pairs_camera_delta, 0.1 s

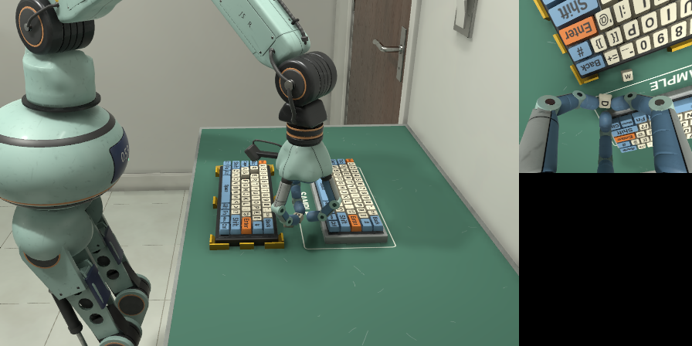R 75 80 968, 1 90 43, 75 -29 59, 17, tips 0 -19 133, 14 9 133, -13 7 132. Base. Camera 540, 0 -90 -43

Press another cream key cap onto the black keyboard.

position x=-28 y=-29 z=+37 rotation rx=+0.6 ry=+15.5 rz=+8.0 grip=-3 thumb thumb_x=+0 thumb_y=+2 thumb_z=-2 index index_x=-2 index_y=-2 index_z=-1 middle middle_x=+0 middle_y=+0 middle_z=+0 | base forward=+0 left=+0 turn_left=+0.0
